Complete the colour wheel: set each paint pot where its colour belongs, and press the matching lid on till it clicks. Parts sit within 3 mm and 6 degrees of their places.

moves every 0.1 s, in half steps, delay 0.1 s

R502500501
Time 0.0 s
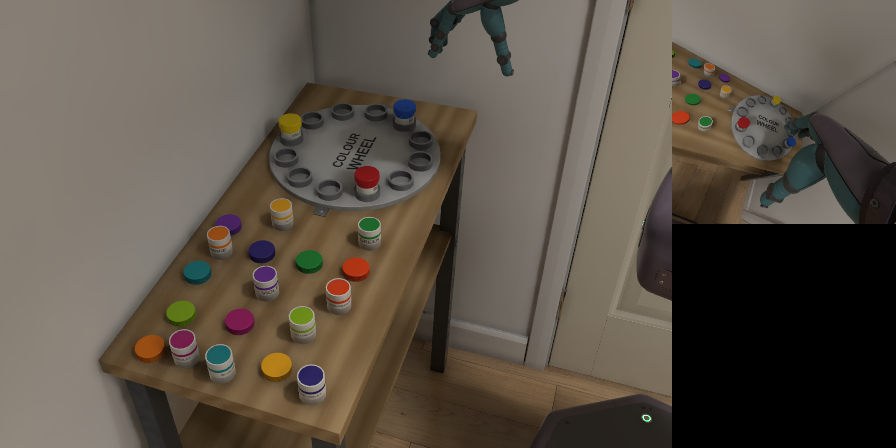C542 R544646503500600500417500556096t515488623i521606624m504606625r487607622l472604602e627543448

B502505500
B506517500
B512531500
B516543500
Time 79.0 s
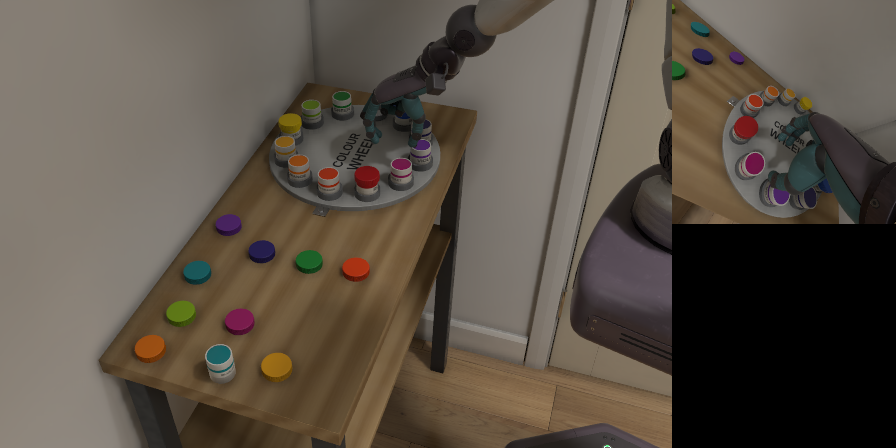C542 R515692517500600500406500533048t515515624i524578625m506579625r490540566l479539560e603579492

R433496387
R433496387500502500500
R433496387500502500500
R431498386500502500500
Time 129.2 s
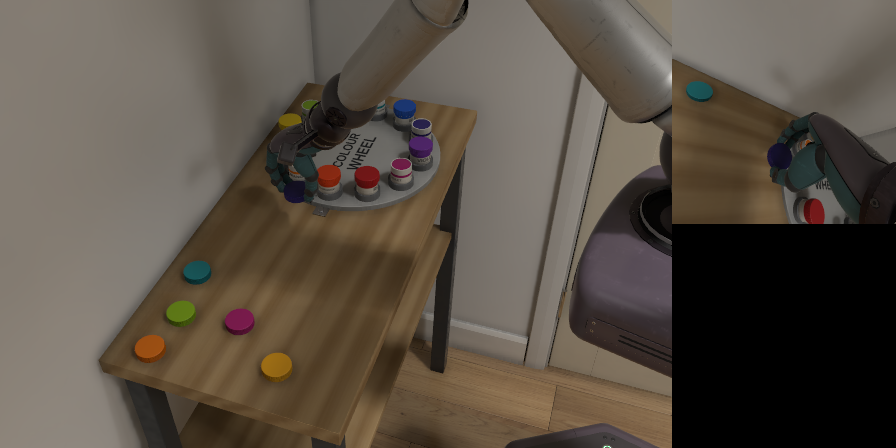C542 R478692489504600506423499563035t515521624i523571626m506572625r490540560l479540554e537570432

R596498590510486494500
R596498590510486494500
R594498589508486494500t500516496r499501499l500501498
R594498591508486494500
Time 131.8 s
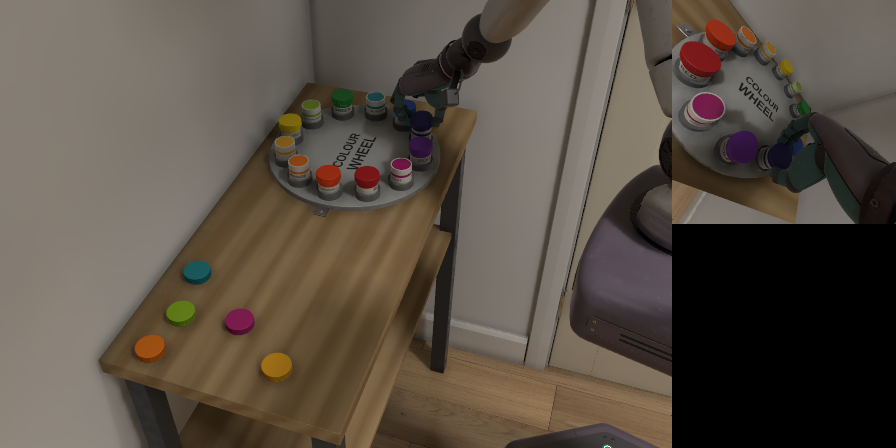C542 R531698541511596525409500540035t514522624i523571625m506572625r490542556l478542551e585573486

R506506508467500516500
R504506507464500519500e672622561
R505504505471502515500
hold
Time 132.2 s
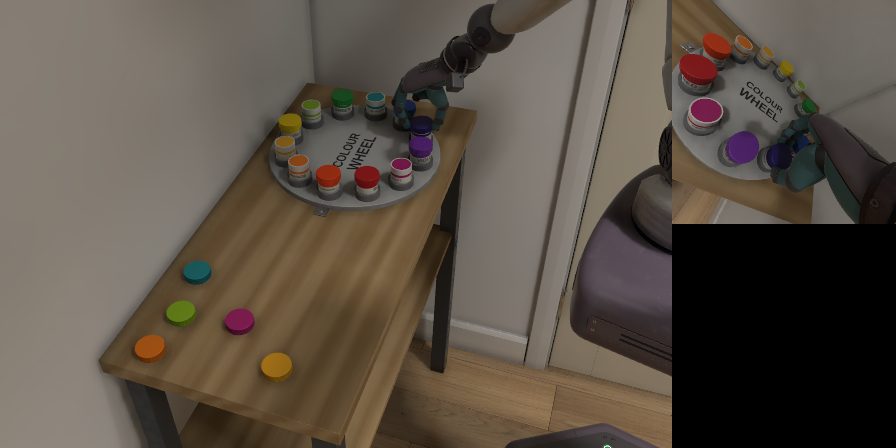C542 R531700542504600507408500540035t514521624i523571625m506572625r490542556l478542551e610587496

R499502498495500503500
hold
hold
Rt502514497i500494498m499493498r500501500
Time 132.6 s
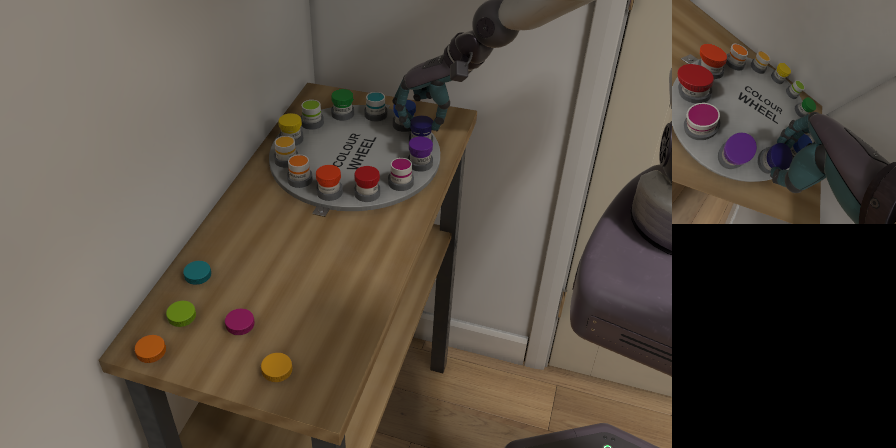C542 R531700542500600500409500541035t514521624i523571625m506572625r490542556l478542551e618594498

R501500496t501506499i500497499m500497499
Rt500499500i500501500m500501500r500499500
Rt500497500i499503500m501503500r500499500
Rt500496500i499504500m500504500
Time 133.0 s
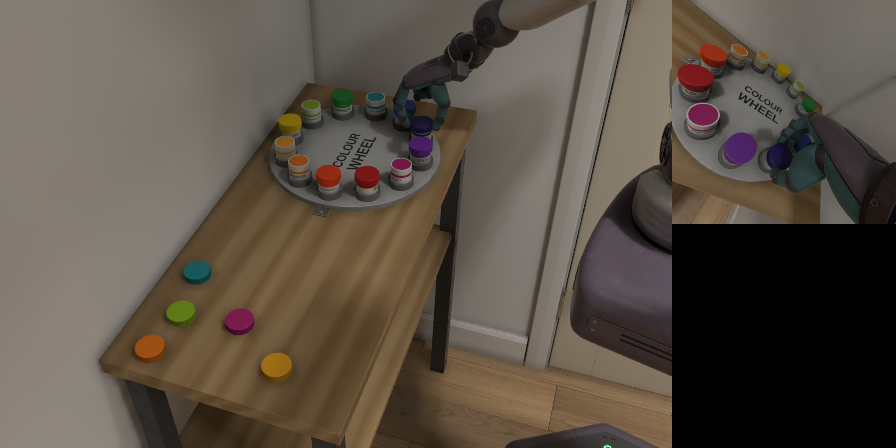C542 R531700542500600500409500541036t514520624i524571625m506572625r490543556l478542551e618594498

Ri500503500
Ri500503500r500499502l500499501
Rr500497503l501498505
Rr500499506l500499504
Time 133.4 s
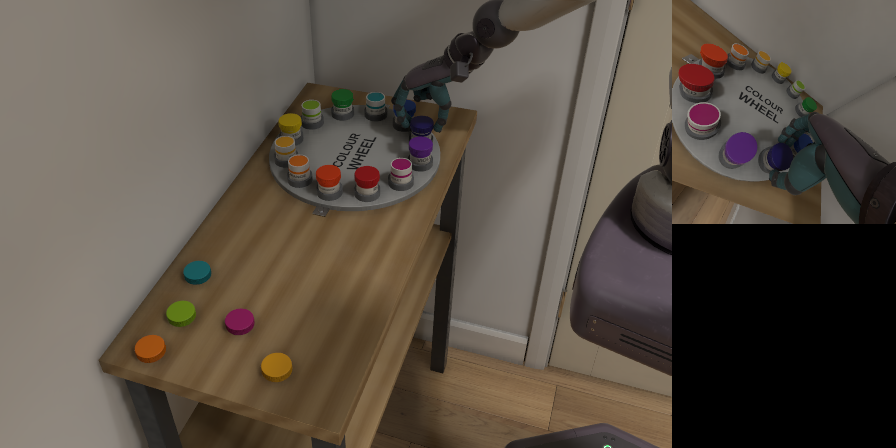C542 R531700542500600500409500541044t514517624i523575625m506576625r490542557l478541551e618594498

Rt501500500i501501500l501498504
R501496498r500500503l500499504
R501484498r500500502l501499504
R501468498r500500502
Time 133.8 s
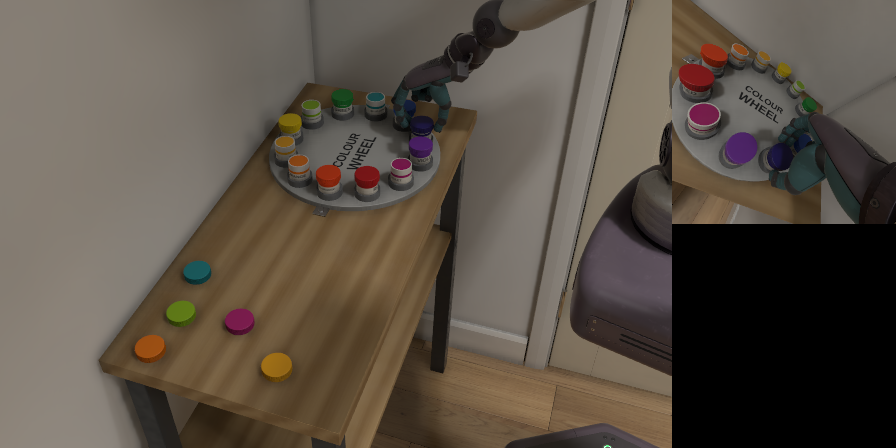C542 R531700542500600500409500541045t515517624i524577625m506576625r490540562l479539556e618594498

R501464498r500500502
R501472498t500503500i500497500m500497500r500500502e510492494
Rt500512500i500488500m500489500r500500502
R501496498m500489500
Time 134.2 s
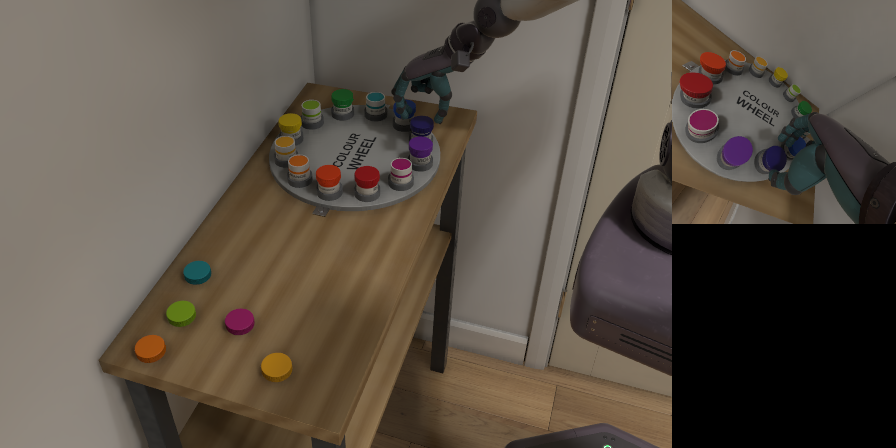C542 R531695542500600500409500541044t515517624i524577625m506576625r490540565l479539559e619592497

R502500499t500511500i500488500m500489500
R502502499t500509500i500495500m500493500
R502502499t500505500i500495500
R502502499i500496500m500496500
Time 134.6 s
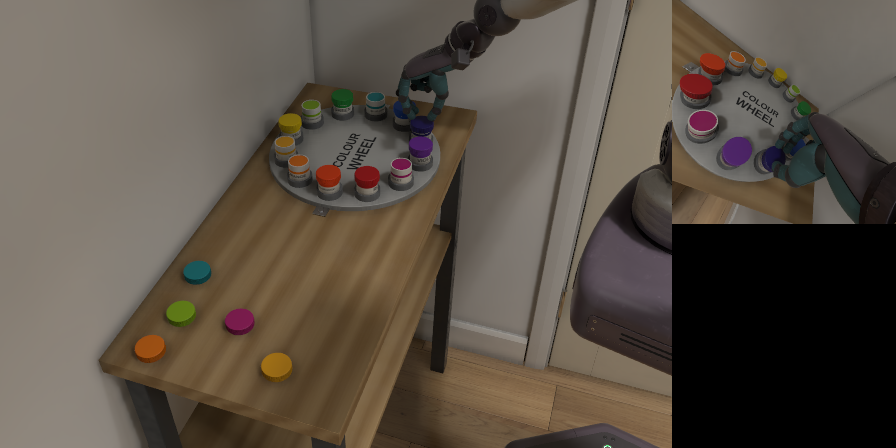C542 R531695542500600500409500541017t515531624i524563625m506563625r490540566l479539559e620592497

Ri499499500m500499500
R501502498t501515495i498493497m500493497r500500498l500501499
R501502498t500504499i499497499m500498499r499500500l500501500
R501502498t502517494i499490497m499492497r500500498l500500499
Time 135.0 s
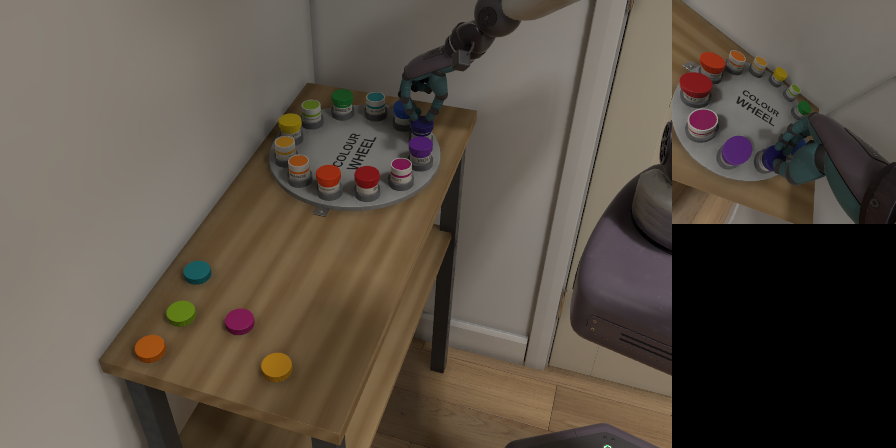C542 R531695542500600500409500541008t515536623i523559625m506559624r490540566l479539559e620592497

R501502498t503525487i498486495m499487494r500500497l500500497
R501504498t500497501i500502501m500501501r500500501l500500501
R501510496t499489504i501505502m501506503
R501516496r500500502l500500502
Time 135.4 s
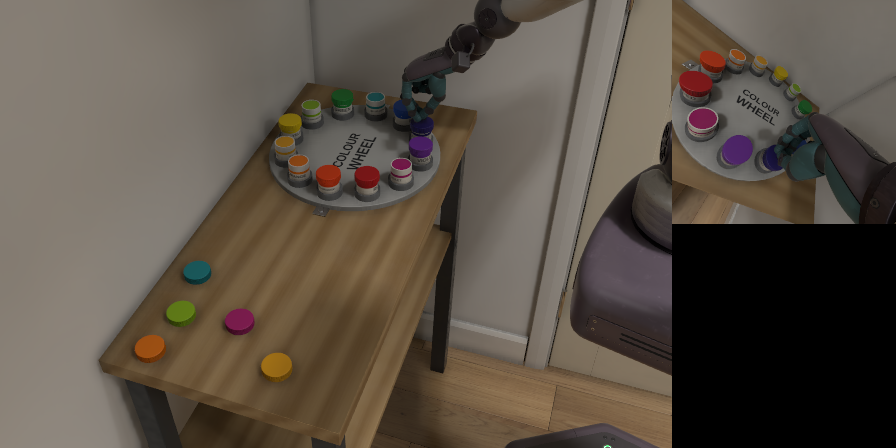C542 R531696542500600500409500541000t516546620i523554624m506552622r490540563l479539557e620593497

R501522496r500500501
R501532496m500502501
R501534496t499495502i501504502
Rt499494502i501505501m500503501
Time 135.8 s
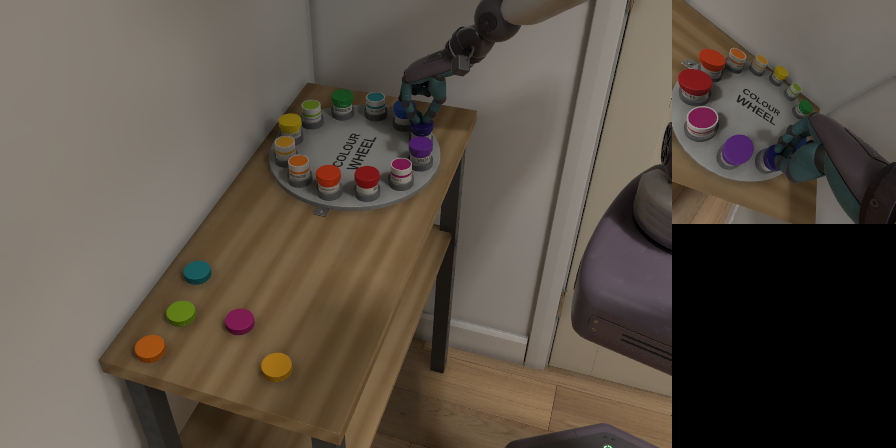C542 R531697542499600501409499541002t515539623i523555624m507557624r490540566l478539559e619594498

Ri501506502
Rt499493503i501507502m500503502
Rt499492503
R503532497t499489503i501509502m500504502
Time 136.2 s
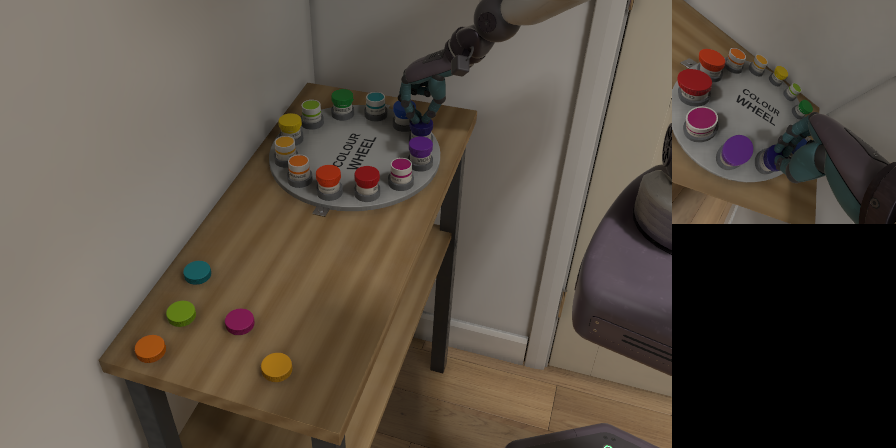C542 R531697542499600501409499541002t515540623i523556625m506558625r490540566l478539559e619594498

R503514497t499487503i501509502m500505502
R503490497t499486503i501509502
R494476484t500485503i501509502m500506502
R480466466t500488502
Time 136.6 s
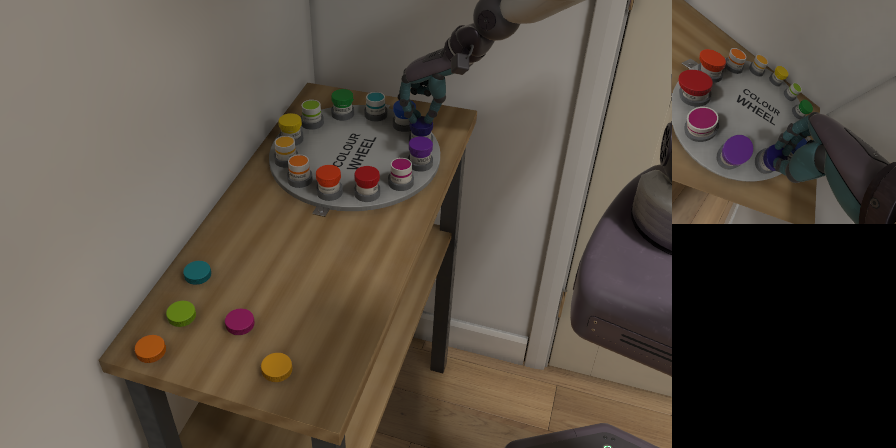C542 R531696542500600500409500541016t514531626i524564626m506561626r490540566l478539559e619593498

R458468439t500502499i500497499m500499499
R442482416i500497499m500500499
R431492401t500493498i500509499m500512499
R429496394t500484499i500517499m500519499
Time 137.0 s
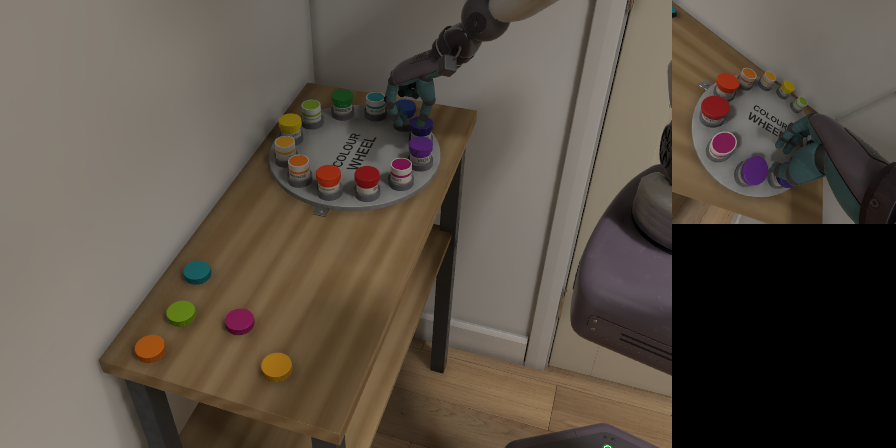C542 R523692531500600500409500541019t515529625i524563626m506563626r490540566l478539559e612584494

R429498394
R429498394
R428498396m500502500
R428498396
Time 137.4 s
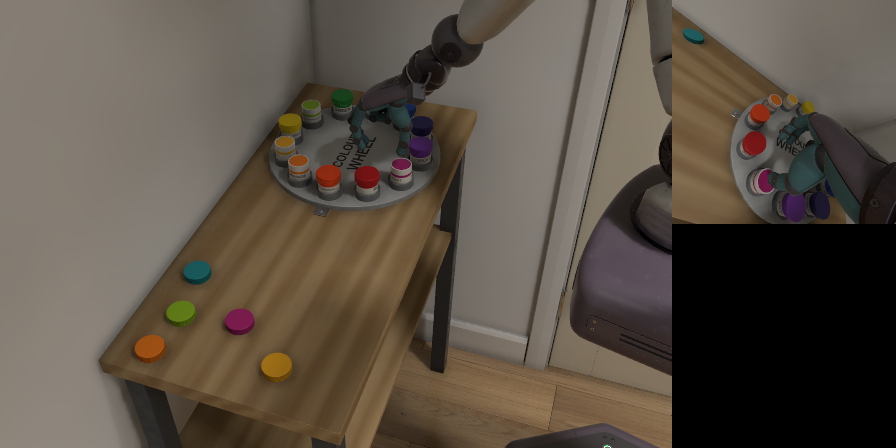C542 R510692512500600500409500541052t514513625i524580625m506581625r490540566l478539559e588571484

R428498396
R427498393
R427498393
R427498393
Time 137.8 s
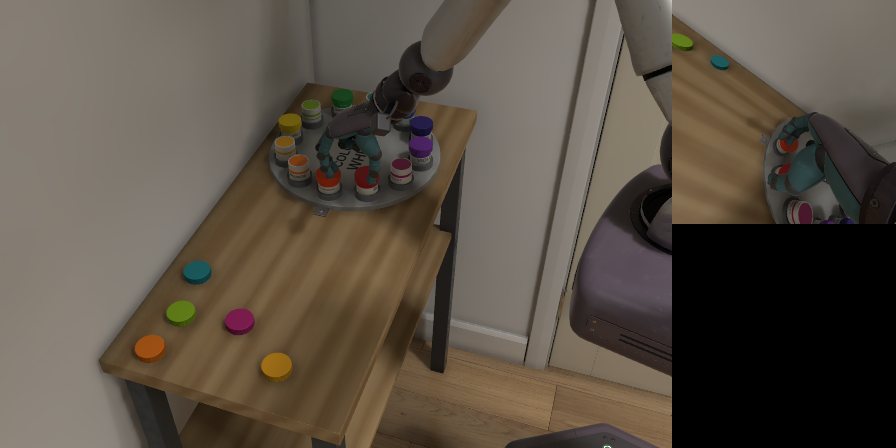C542 R497692493500600500409500541053t514512624i524580625m506581625r490540566l478539559e566564468

R428498396
R428500396
R428500396
R427500393
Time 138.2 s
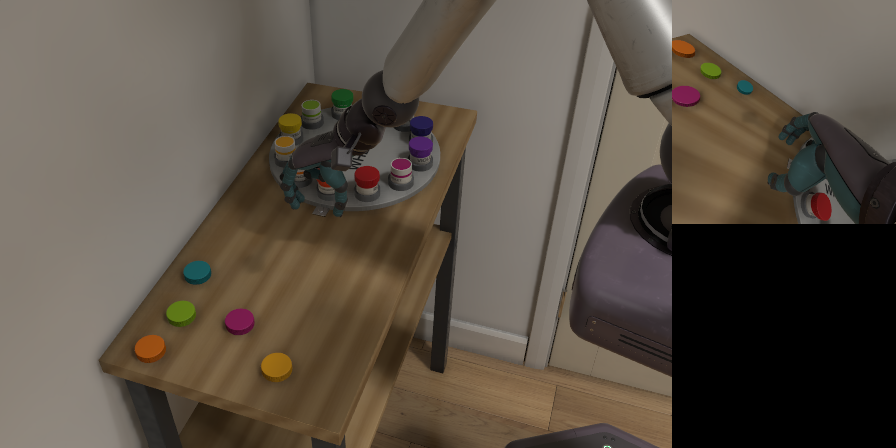C542 R485692476500600500409500541053t514512624i524580625m506581625r490540566l478539559e550563449

R429498394
R429498394
R428502396
R430510396
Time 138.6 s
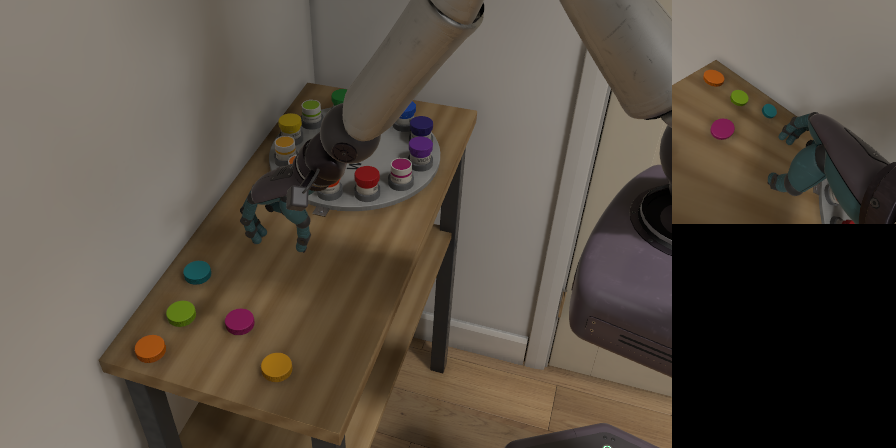C542 R470692455500600500409500541053t514512624i524580625m506581625r490540566l478539559e541566429

R435528404
R444548415
R462558442
R479554470
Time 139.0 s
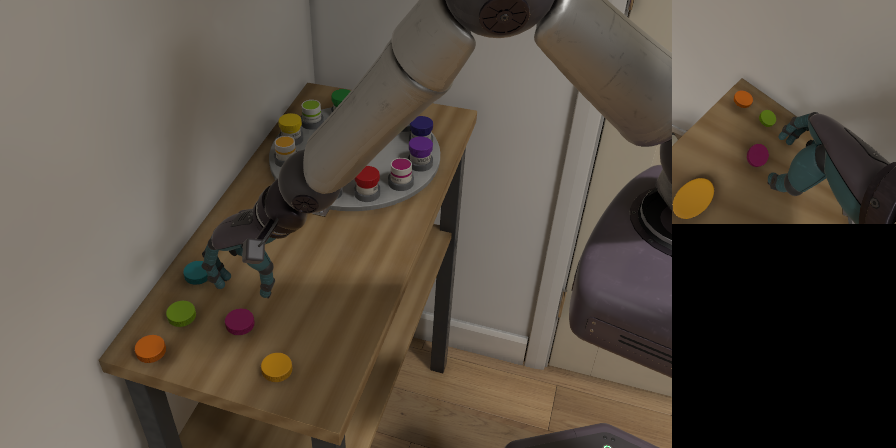C542 R458698438500600500409500541053t514512624i524580625m506581625r490540566l478539559e533574410

R494536490
hold
hold
hold
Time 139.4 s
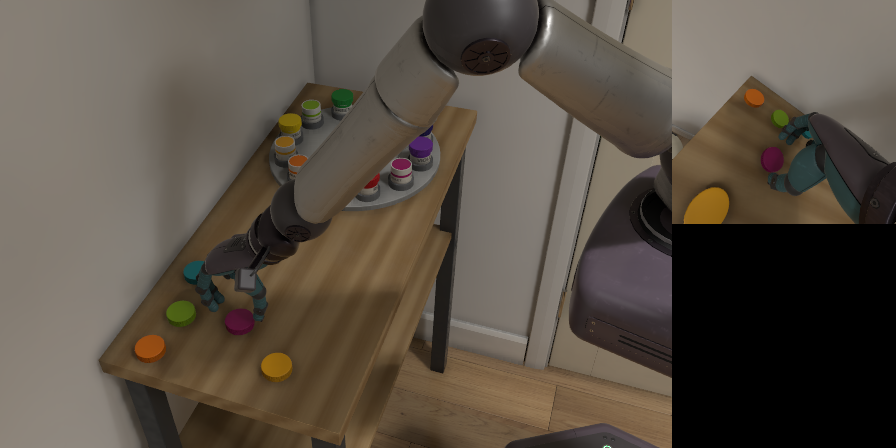C542 R456704435500600500409500541053t514512624i524580625m506581625r490540566l478539559e529580406

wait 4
R503498503
hold
hold
R502498501
hold
R502504501
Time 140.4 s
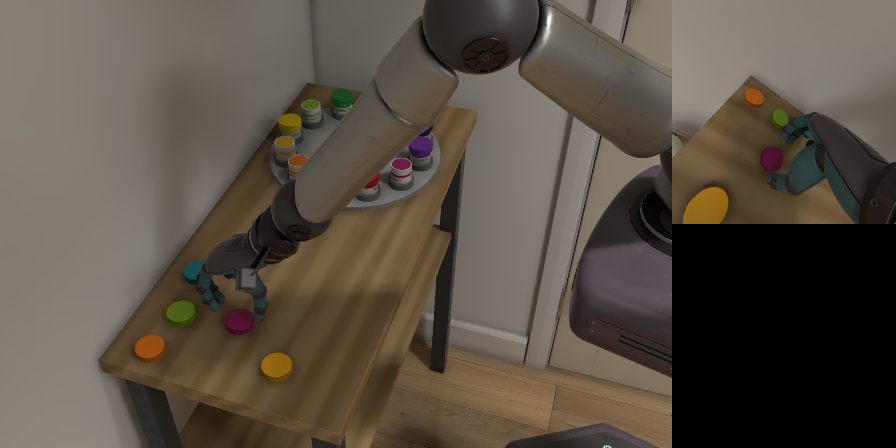C542 R456704436500600500409500541053t514512624i524580625m506581625r490540566l478539559e529580406

R502520501
R504532501t501511500i500490500m500491500
R504534501t501504500i499498501m500499500
R504526501i499498500m500498500
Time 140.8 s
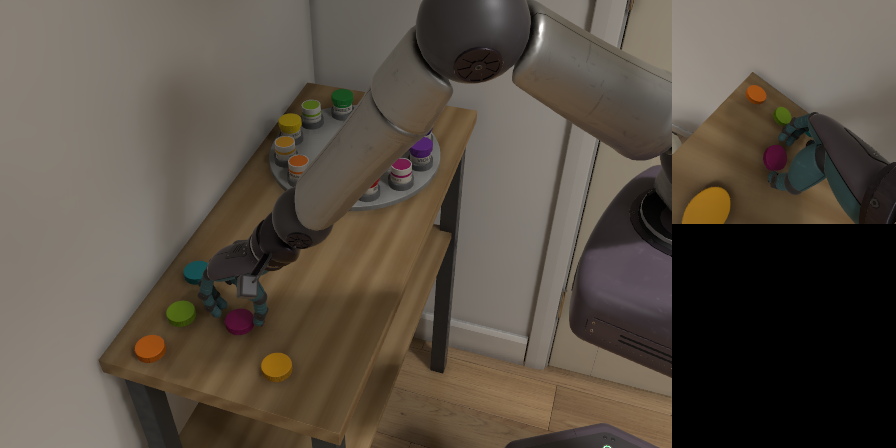C542 R456708436500600500409500541044t515517625i524576625m506577625r490540566l478539559e528582406

Rt500504500i500495500m500495500
R502504499t500504500i500494500m500495500
Rm500495500
Rt500502500i500499500m500499500
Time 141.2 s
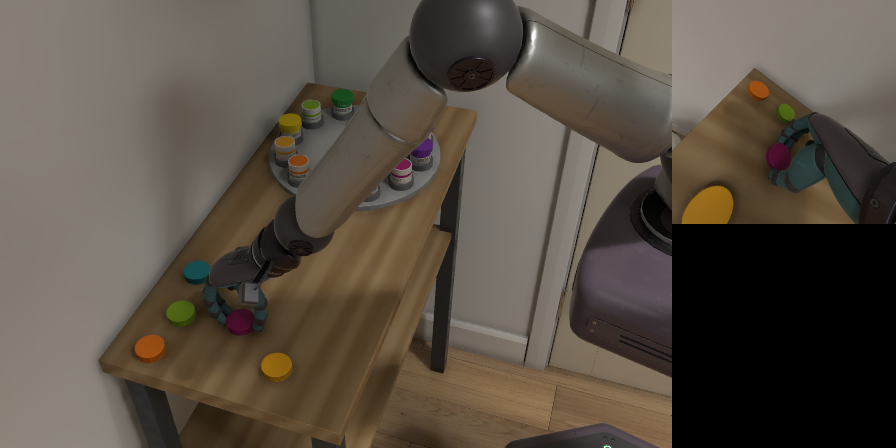C542 R457710436500600500409500541039t515518625i524572625m506573625r490540566l478539559e526585406

R502502501t501509498i500496499m500497499r500500499
R502492501t501516497i499493498m500494498r500500497l501500497
R505464503t502519496i499492498m500493498
R513432512m500493498r500500497
R529410533502500499500t501515497i499492499m500492498r500500497l501500498
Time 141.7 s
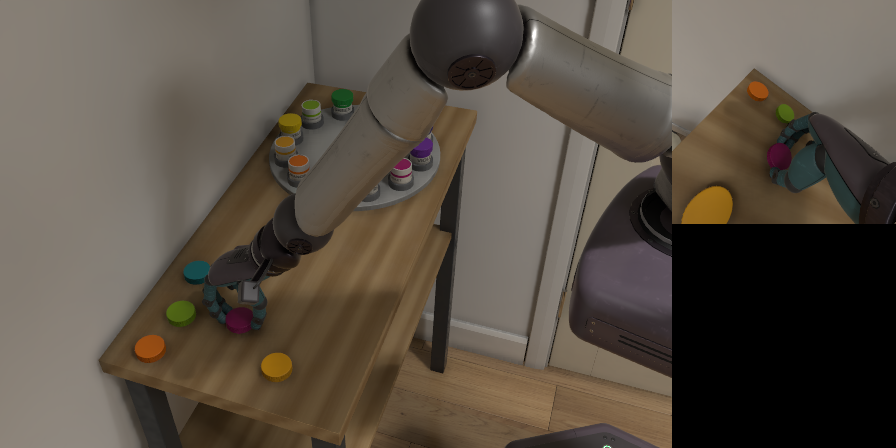C542 R456709436500600500409500541035t515521624i524571625m506572625r490540564l479539557e527583406

R550412555505502497500t501511498i499493499m500494498l501501498
R566432578507502496500r500500497l500500498
R580458590509504496500r500500497l500500498
R584480597510504494500t501512498m500494499l500500498
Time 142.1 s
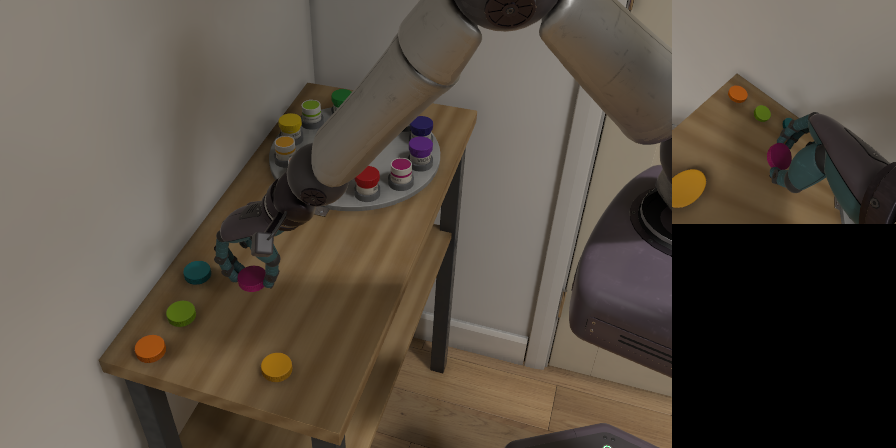C542 R462695442501600502409500541035t515521624i524571625m506571625r490540561l479540555e536571411

R585492599510504494500
R585498599510502494500r500501498l500501498
R585498599510502494500
R587498600510504494500e520488555
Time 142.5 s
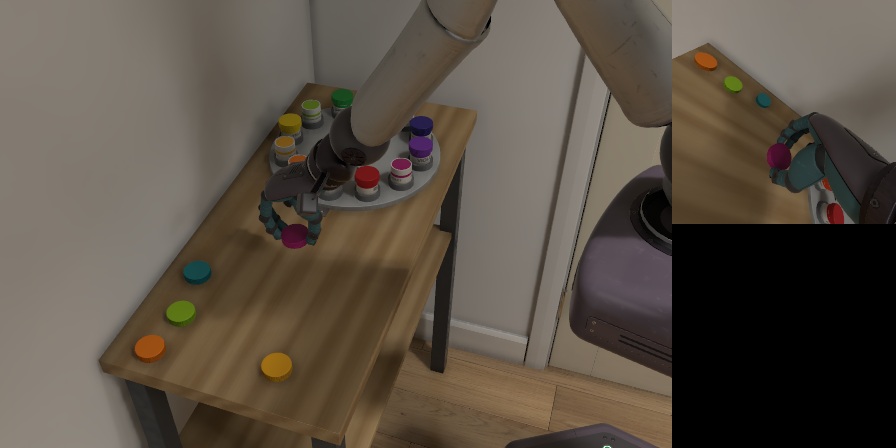C542 R477692460504600508410500543035t515520624i524571625m506571625r490540559l479540553e541565421

R587498600509504496500r500501499l500501499e520490555
R587500600509504496500
R586500598510504494500
R586500598510504494500r499502499
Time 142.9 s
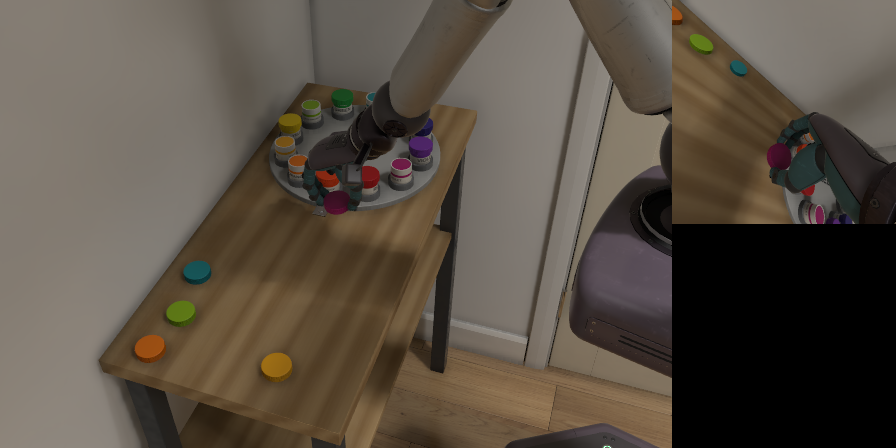C542 R494691481507599515411500545035t515520624i524571625m506571625r490541557l478541551e545563432

R585500599510504494500
R587502600510502494500
R581506592509502496500
R565514573507502496500
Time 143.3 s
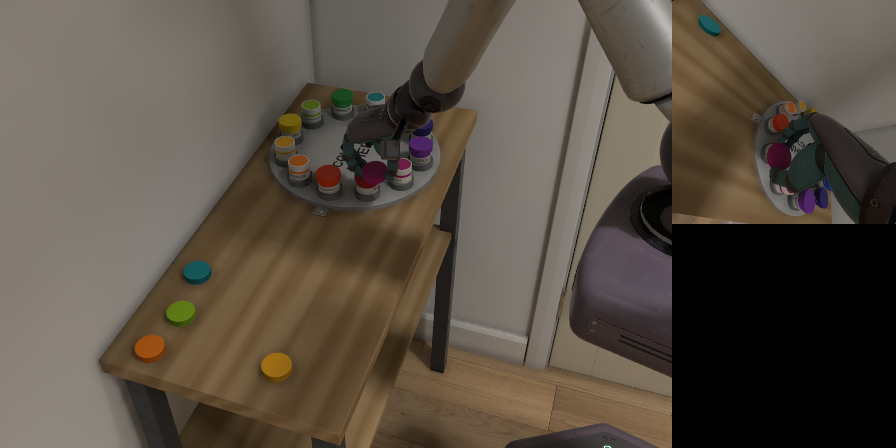C542 R509692499511597520412500547035t515520624i524571625m506571625r490543556l478542551e549562443

R544518551507502498500
R524516527
R510510509
hold
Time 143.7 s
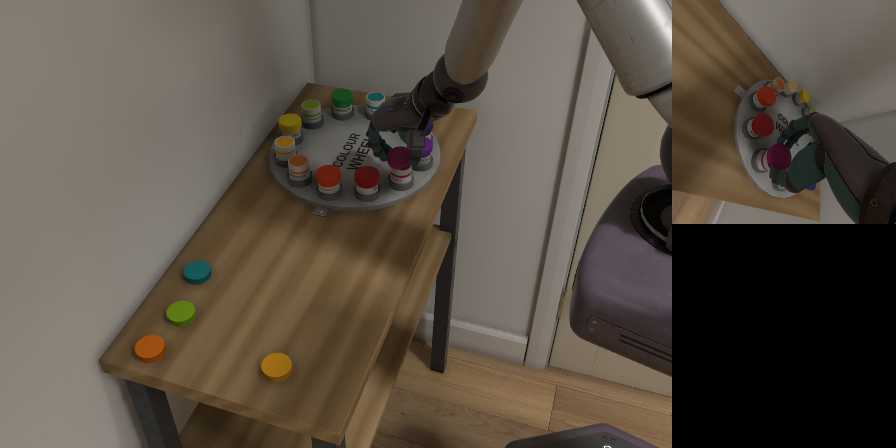C542 R519695510513596524412500548035t515520624i524571625m506571625r490543556l478542551e550565451

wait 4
R502500499
hold
hold
hold
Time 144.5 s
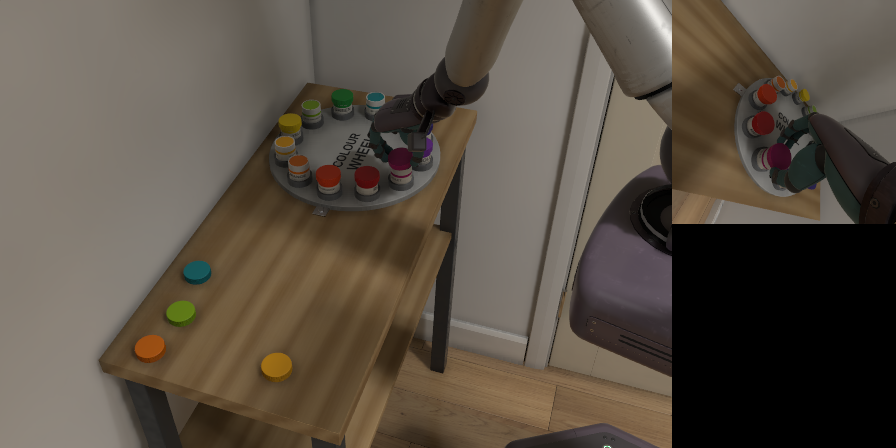C542 R519695510513596525412500548035t515520624i524571625m506571625r490543556l478542551e549565451

R500506500
R501514502
R503512505
R506506508
R506500510
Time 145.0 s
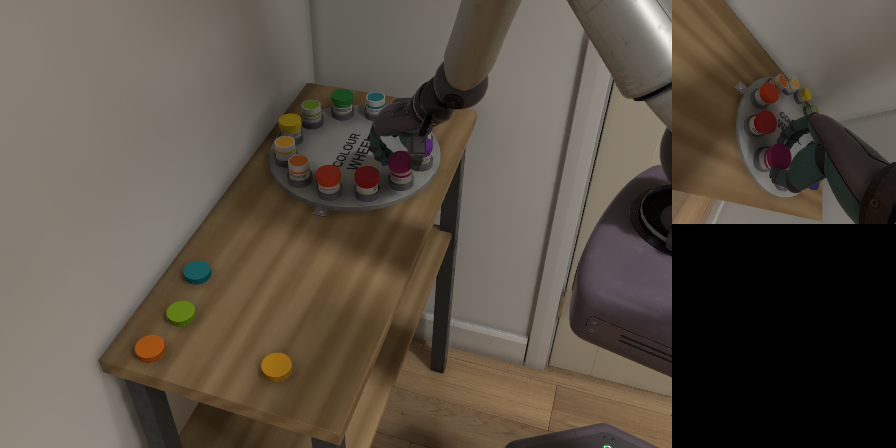C542 R519697511513596524412500548035t515520624i524571625m506571625r490543556l478542551e548567452

R506502508498500501500
R506504508485500508500
R507506506473500516500
R508508508464502519500t501513498m500494498
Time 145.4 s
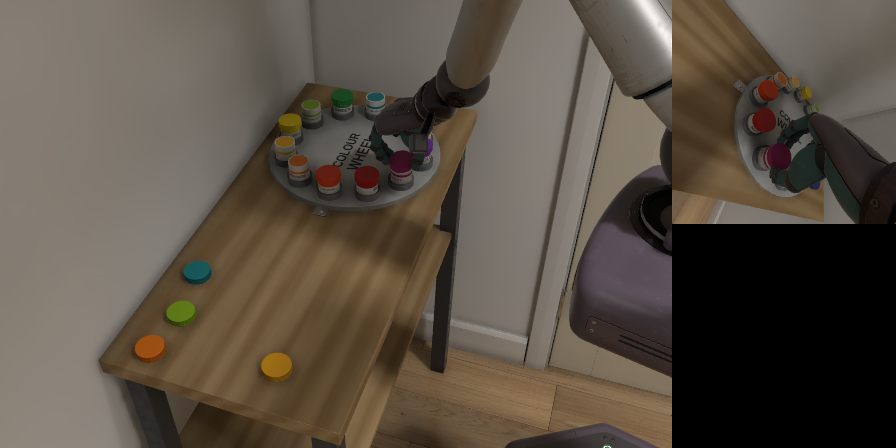C542 R519698512512597522412500548035t515520624i524571625m506571625r490543556l478542551e550567456

R505510505463500521500t501515497i499492498m499493497
R503506505475500516500t501516497m499492497
Rt502517496i499491498
hold
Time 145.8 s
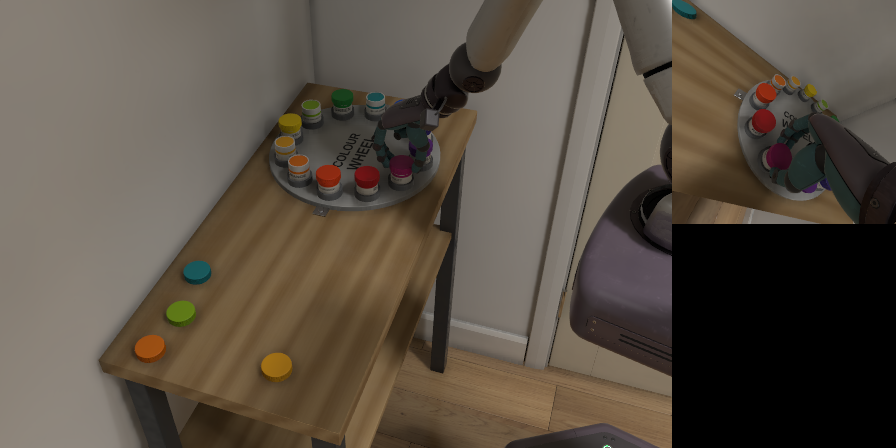C542 R520700513501600502412500548035t515520624i524570625m506571625r490543556l478542551e571568475

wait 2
R502500499t501513498i499494499m500494499
Rt500504500i500498500m500498500
Rt500499500i500501500m500501500
Rt500497500i500503500m500503500
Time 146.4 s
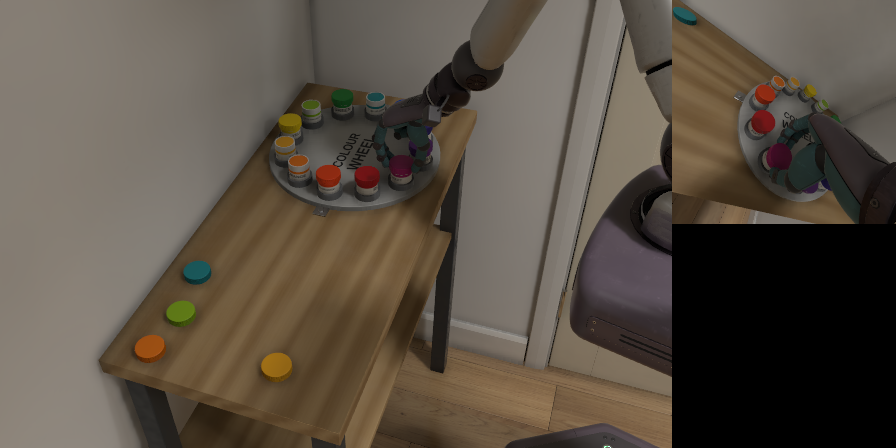C542 R520700512500600500412499548036t515520624i524571625m505571625r490543556l478542551e573568477

R502500499t500496500i500504500m500504500
hold
Rt500499500i500503500m500502500r500499502l500499502
Rm500502500r500499504l500499503
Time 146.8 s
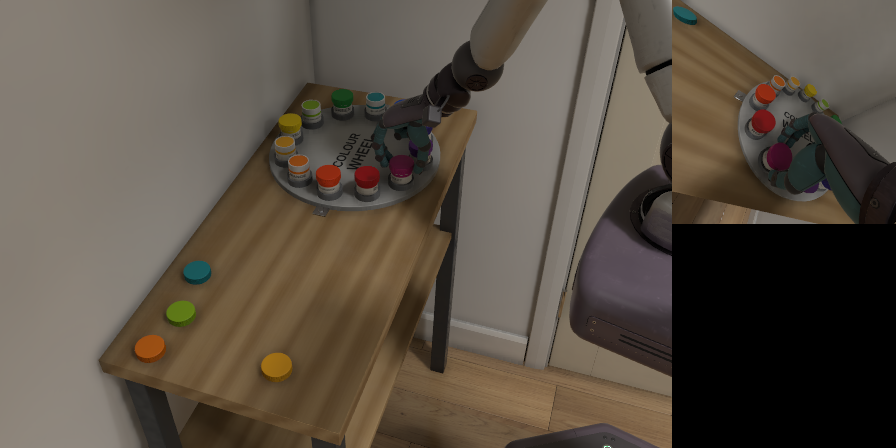C542 R520700512500600500412500548044t515516625i524575625m506575625r490543556l478542551e573568477

Rm501501500r501497505l501497504
Ri500501500m501501500r500499506l501499505
R501494498r500500504
R501480498r500501503l500500503
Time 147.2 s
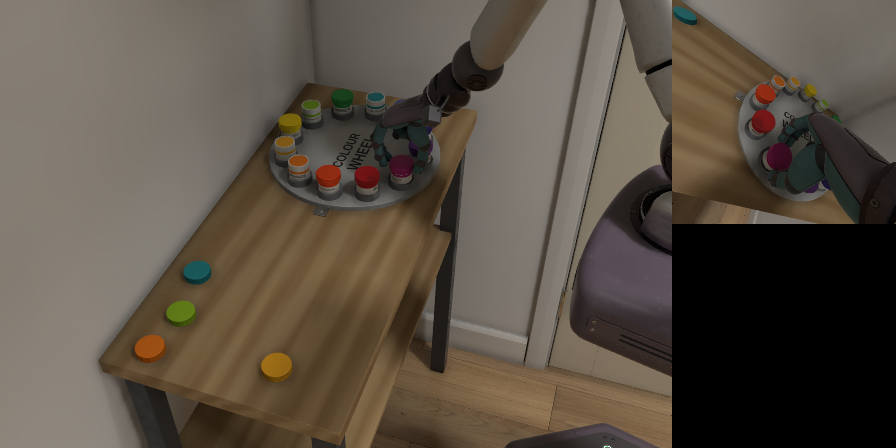C542 R520700512500600500412500548045t515516624i524576625m506576625r490540562l479539556e573568477

R502468499r500500502e522480489
R502468499r500500502l500500502
R502478499t500506500i500494500m500495500r500499502
Rt500512500i500488500m500489500
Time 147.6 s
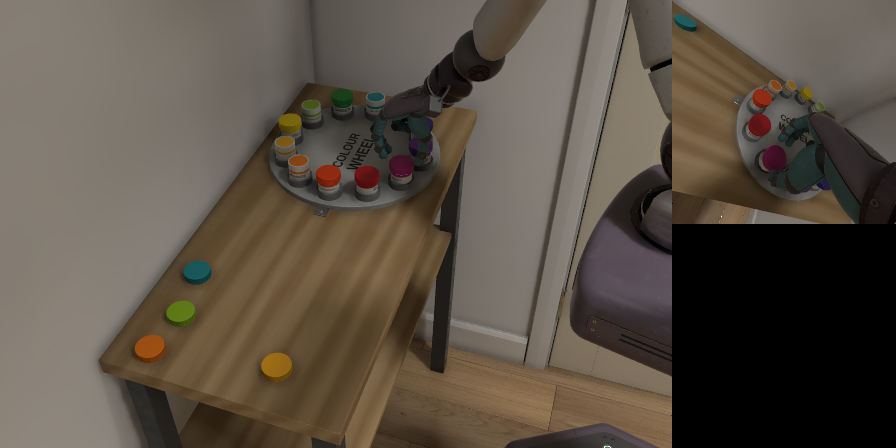C542 R520696512500600500412500548045t515516624i524577625m506577625r490541565l478539558e576566475

Rt500512500i500488500m500489500
R502500499t500511500i500487500m500488500
R502502499t500509500i500494500m500495500
Rt500504500i500495500m500495500
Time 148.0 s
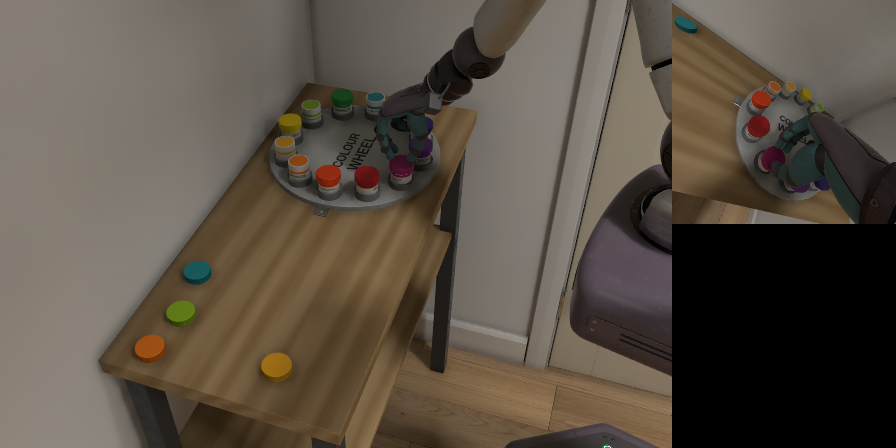C542 R520695512500600500412500548017t515530625i524562626m507563625r490540566l478539559e577565475

R502502499t500504500m500497500
R502502499t501510497i499493498m500494498r500500499l501500499
R502502499t500501500i499499500m500499500r500501500l501500500
R501502498t499499500i500501500
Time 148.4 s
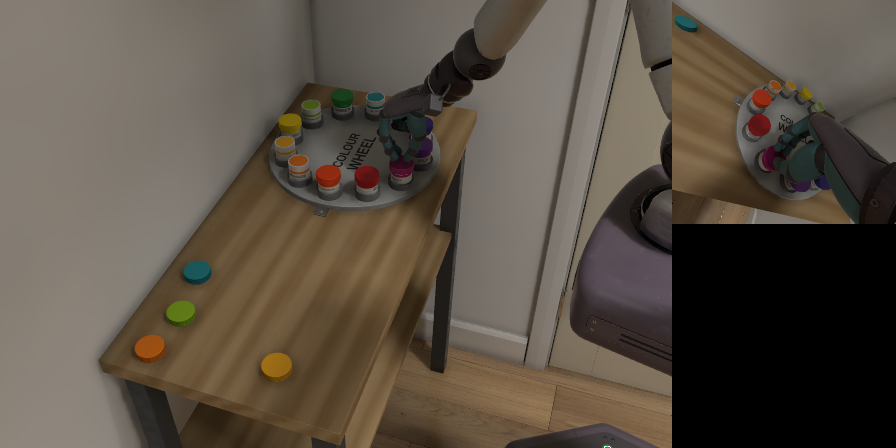C542 R520695512500600500412500548003t516538623i524556625m507557624r490540566l479539559e576565475

R501504498m500501501
R501504498
R502506499
R502510501
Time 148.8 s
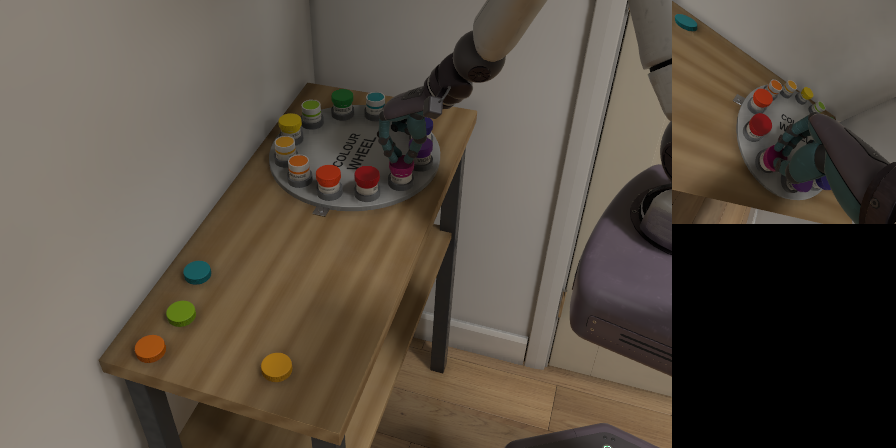C542 R520696512500600500412500548008t515535624i524558625m507558625r490541566l479540559e575566475

R502518501
R502526501
R502534499t500501500
R504534499
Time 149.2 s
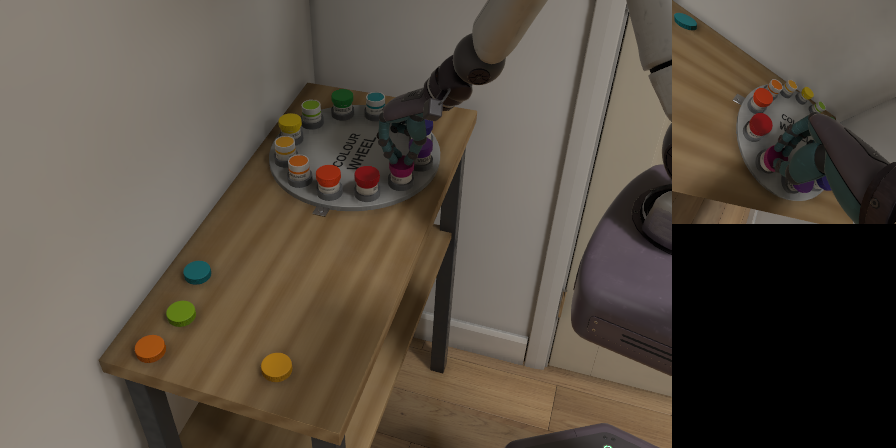C542 R520697512499600501412499548008t515534624i524558625m506558625r490541566l479540559e574566475

Rt501504499i500499499m500498499
Rt501511497i499495499m499495498r500500497l500500498
R502534499t502518494i498492497m499492496
Rt503526489i497487495m499490495r500500497l500500497
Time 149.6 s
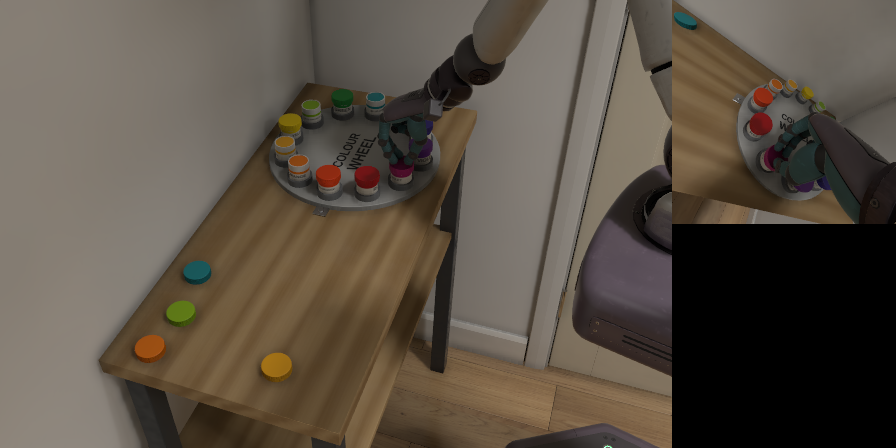C542 R520697512499600501412499548007t515535623i524558625m506556624r490541566l479540559e574567476

R502530499t503526490r500500498
R502506501t502511496i500497499m500498499r500500499l501500500
R501482496t501499501i501504502m501505502r500500502l500500502
R493468481t500490504i501508503m501509504
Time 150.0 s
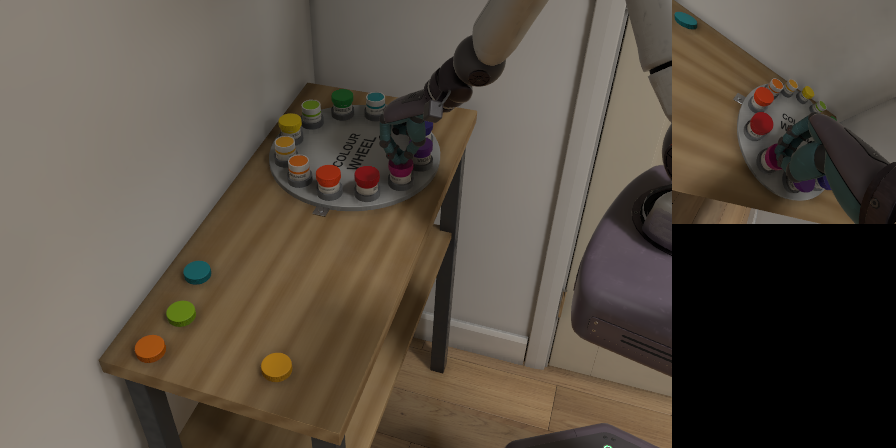C542 R520697512500600500412500548000t515545621i523552623m505551622r490540562l479540557e574567476

R482460460t499489503m501508503
R466472427r500500502l500500501
R454484403500498500500t500492501i501506501m500507501
R445494388500494500500t500483500i500517500m500517500
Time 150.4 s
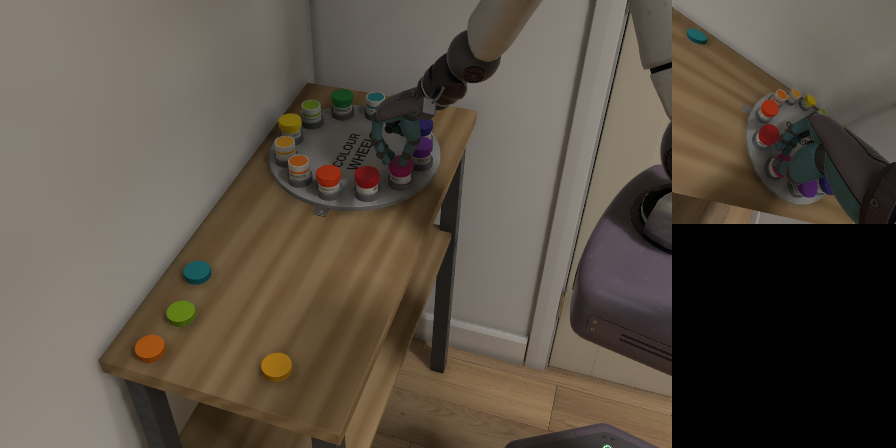C542 R516692504500600500412500548011t515534624i523560625m507560625r490540565l479540559e573562469

R444496386500494500500t500480500i500520500m500520500l500499501
R444498384500494500500
R444500384500494500500
R444500384500492500500
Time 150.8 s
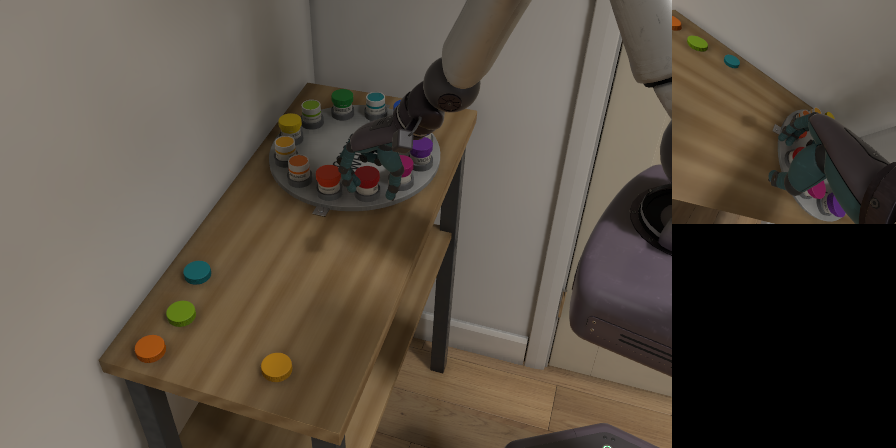C542 R505692483500600500411500545050t515515624i523580626m507580625r490540566l478539560e560559453

R444500384500492500500
R442498383500492500500
R444500384500494500500
R444500386500494500500
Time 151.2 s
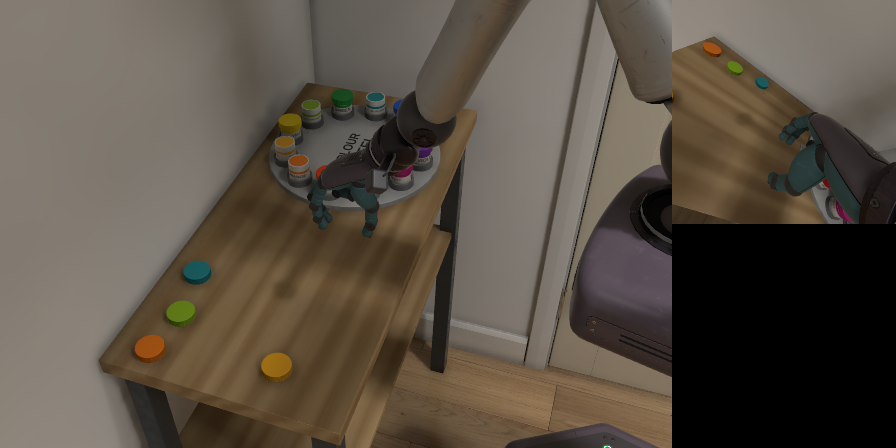C542 R495692462500600500409500541052t515513624i523580626m507581625r490540566l478539560e551559436

R444500386500492500500
R444498384500492500500
R444500384500492500500
R444504384500494500500
